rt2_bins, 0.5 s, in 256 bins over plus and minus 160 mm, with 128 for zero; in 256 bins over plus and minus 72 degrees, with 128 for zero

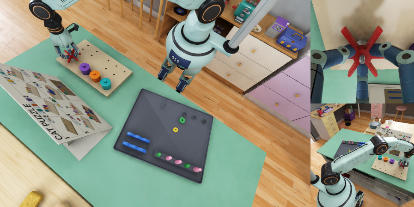R 462 -464 60, -1 -1 -100, 50 86 -1, 21, tips 0 -19 146, 17 9 146, -16 9 146. Base. Camera 697 154 688, -41 -13 -90, -57 81 14

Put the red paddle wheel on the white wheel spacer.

0 128 128 124 128 128 128 213 128 117 132 143 136 135 114 135 135 128 128 128
